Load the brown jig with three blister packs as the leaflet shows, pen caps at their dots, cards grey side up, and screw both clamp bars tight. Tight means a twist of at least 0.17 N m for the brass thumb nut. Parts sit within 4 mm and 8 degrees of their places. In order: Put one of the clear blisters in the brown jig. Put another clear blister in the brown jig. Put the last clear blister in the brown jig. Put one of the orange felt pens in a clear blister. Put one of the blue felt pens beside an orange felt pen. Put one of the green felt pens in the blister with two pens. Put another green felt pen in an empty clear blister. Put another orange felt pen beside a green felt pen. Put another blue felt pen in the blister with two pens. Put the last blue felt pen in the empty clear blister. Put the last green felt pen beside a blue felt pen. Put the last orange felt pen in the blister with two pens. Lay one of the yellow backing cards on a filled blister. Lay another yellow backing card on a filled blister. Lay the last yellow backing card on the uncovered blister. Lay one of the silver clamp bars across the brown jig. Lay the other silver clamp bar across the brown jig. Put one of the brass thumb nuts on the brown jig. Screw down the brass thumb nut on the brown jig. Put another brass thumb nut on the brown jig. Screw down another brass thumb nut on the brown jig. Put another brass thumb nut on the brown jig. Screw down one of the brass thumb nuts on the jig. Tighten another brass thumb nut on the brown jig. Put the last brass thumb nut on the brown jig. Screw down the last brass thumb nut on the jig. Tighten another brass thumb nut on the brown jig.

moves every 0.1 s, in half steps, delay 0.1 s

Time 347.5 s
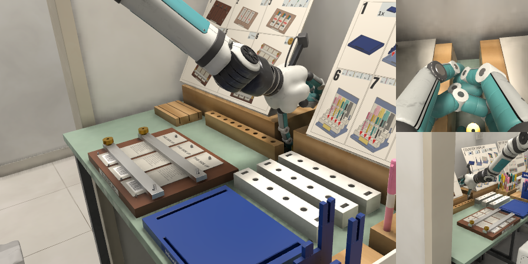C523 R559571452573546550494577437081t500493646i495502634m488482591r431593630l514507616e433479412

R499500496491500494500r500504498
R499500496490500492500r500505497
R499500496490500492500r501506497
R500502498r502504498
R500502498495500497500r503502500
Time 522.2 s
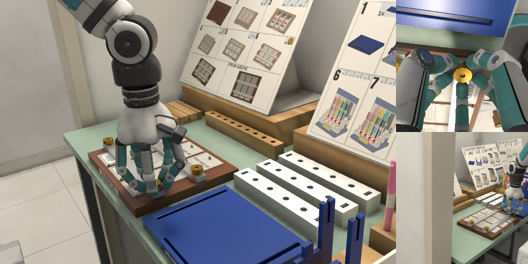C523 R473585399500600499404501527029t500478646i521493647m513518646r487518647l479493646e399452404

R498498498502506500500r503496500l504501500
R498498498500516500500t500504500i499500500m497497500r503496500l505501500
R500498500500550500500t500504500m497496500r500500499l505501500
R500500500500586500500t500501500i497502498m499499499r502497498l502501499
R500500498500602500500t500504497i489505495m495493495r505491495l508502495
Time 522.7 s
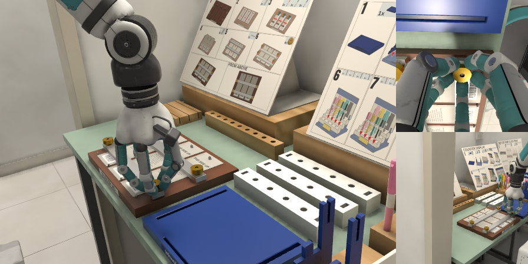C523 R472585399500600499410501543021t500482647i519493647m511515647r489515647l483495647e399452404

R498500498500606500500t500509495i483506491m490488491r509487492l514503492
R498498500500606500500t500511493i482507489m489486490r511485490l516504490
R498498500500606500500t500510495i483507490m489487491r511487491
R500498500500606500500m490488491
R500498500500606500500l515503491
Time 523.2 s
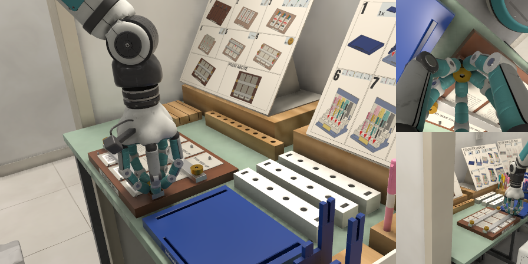C523 R472586399500600499485501599018t500483646i517493647m511514646r490513646l484495646e399452404

R500498500500606500500
R498498500500606500500
R498498500500606500500
R500498500500606500500
R500498500500606500500
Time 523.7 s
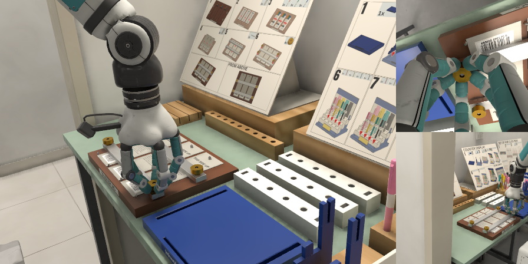C523 R472586399499600500574501568018t500483646i516493647m511513646r490513646l483495646e399453404

R500496500500606500500t500510494i484509490m489489491l516501491
R498496500500606500500
R498498500500606500500i484510490m487490491r508487492l517499491
R500496500500606498500
R500496500500606498500i485511490m484492491r506486492l517498491
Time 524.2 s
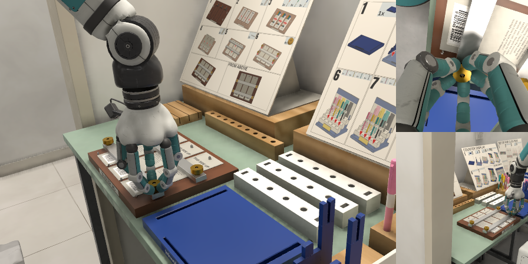C523 R472586399499600500597501477018t500483646i516492646m513512646r493515646l483497646e400453404

R500496500500608500500i486513490m483493491r504484492
R500496498500608500500i488513491m482495491r502482491
R500496498500608498500i490514492m481495491r500480491l518496491
R498498498500606498500i491516492m484494492r498480492l519494491
R498498498500608500500i491517492m484494492r497479492l519492491
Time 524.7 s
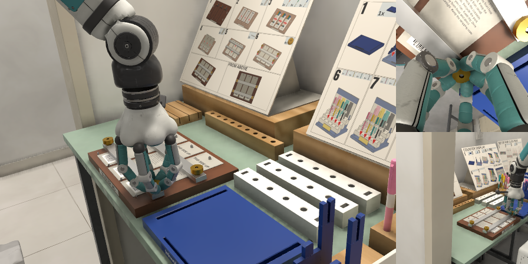C523 R473586399500600500535500406018t500483645i513490645m512511645r496517646l482498646e399452404

R498496498500608500500
R498496500500606500500i491518492m483495492r495478492l520491491
R498498500500574498500
R498498500500534498500
Rt501510495i493510494m484498493r495477490l520501489
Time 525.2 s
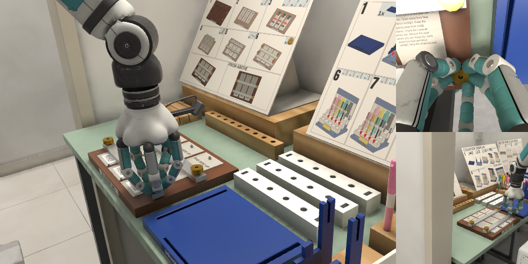C523 R473586399501600500450500413017t500484645i513497645m511510645r498518646l482491647e399452404

Rt501509495l520502488
Rt501508496i494508496m487498495r500481492l517503491
Rt500503498i497504498m495499498r498492497l508501496
Rt500499500i501500500m500501500r499500500l500499500
Rr498500501
R494498501t500499500m499501499r498500500l499498500
Rt500499500i500500499m499501499r497500500
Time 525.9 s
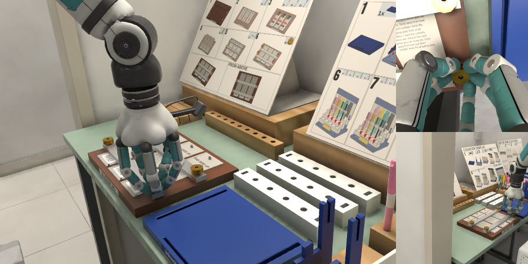C523 R473585399501600500447501415020t500483645i515495646m513511645r500520646l481491647e399452404

Rt500498500i502500500m499502500r497501500l498499500
Rt500496500i503500499m500504500r496502500l496499500
Rt500497500i503500499l497499500
Rt500499500
Rt500501500i501500500
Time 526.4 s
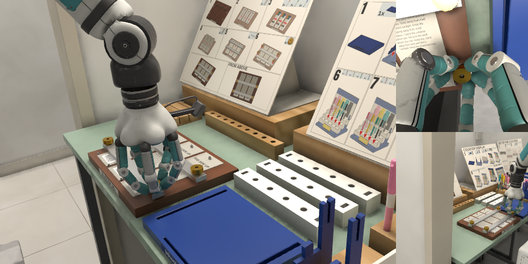C523 R473586399501600500447500415027t500479645i518495645m514514645r495522646l478489647e399452404

R498488498
R498478498500496500500i499500501m500499500
R497468505500466500500t500499501i502499501m500501501r495499501l500502500
R492464512500428502500t500498501i503498501m500503501r494498501
R484470522500402500500t500497501r493498501l500503500
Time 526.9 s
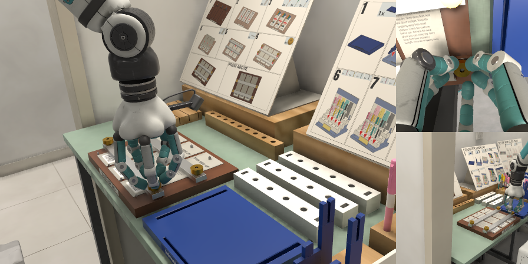C523 R472582400501600500456500410027t500479646i519495645m514515645r494522646l477489647e396451404

R478484531502390500500m500503501r496498500
R475494538502388500500r497499500
R474500540500388502500
R474500540500386500500
R473500538500386500500
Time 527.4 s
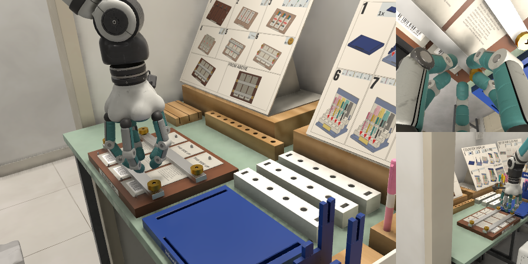C523 R467578408500600501550501413031t500477647i522493646m514519646r487519647l477492647e390449406

R475498538500386500500
R475498538500386502500
R476498540500388502500
R474498540502388500500
R474498540502386500500
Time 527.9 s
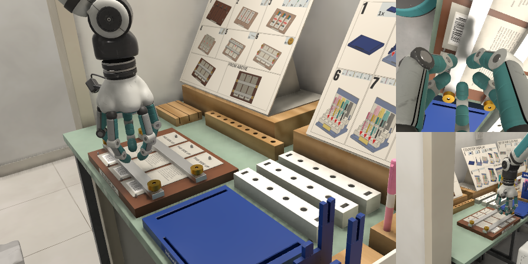C523 R460578419499600500600501501031t500477647i522493646m514519647r486519647l477492647e385447409

R473498538500386502500
R473500538500388502500
R475500538500388500500
R476498540502386500500
R476498540502386500500
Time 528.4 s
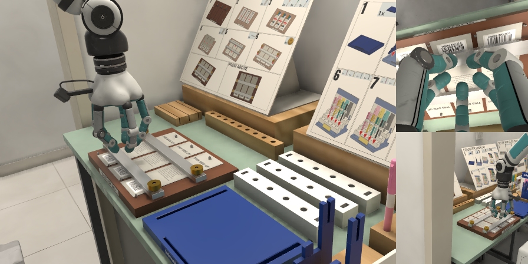C523 R454578430499600499548501588031t500477647i522493646m514519647r486519647l477492647e381447411

R473500538500388500500
R473500538500388500500
R475498538500386502500
R475498538500386502500
R475498538502388500500
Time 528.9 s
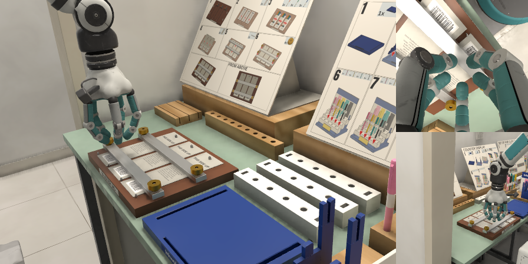C523 R447578441500600499447501585031t500477647i522493646m514519647r486519647l477492647e378446413

R475500538502388500500
R475502538500386500500
R477506537500388502500
R481518526502410502500
R491530514502438500500
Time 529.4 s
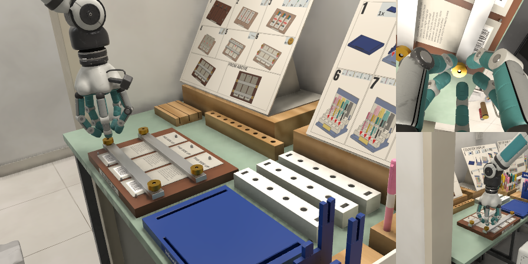C523 R441578452501600499400501497031t500477647i522493646m514519647r486519647l477492647e377446415

R496532503500466500500
R498526498
R500514498
hold
hold
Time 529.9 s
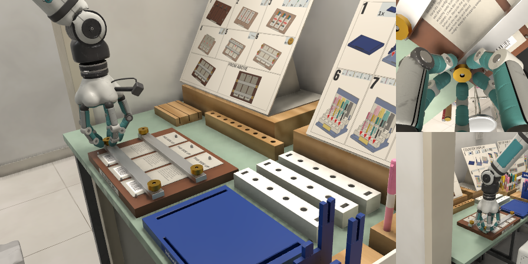C523 R439585454501600499406500467031t500477647i522493646m514519647r486519647l477492647e381447418

R500498498502500500500
hold
Rt500503500i498500501m498498500r502497500l504502500
R500498498500502500500t500505500i496501501m497496500r503495500l506502500
R500498498500504500500t500505500l506502499
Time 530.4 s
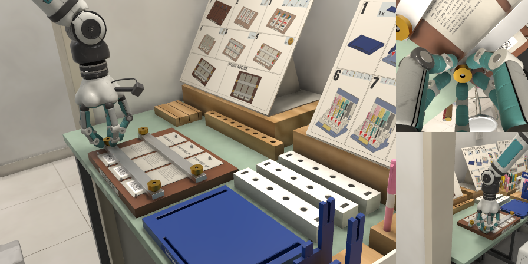C523 R439585454501600500406501467030t500477647i522493646m513519647r487519647l478492647e381447418

R500500498500508500500t500505500i495502500m497496500r503495500l506502499
R500500498500524500500t500505500i494502499r501499499l506502499
R500500498500560500500t500501500i498501499m499499499r501498499l501501499
R500500498500590500500t500504497i493503496m495494496r505493496l507502496
R500500498500602500500t500508495i487506492m490489492r508488493l514502492
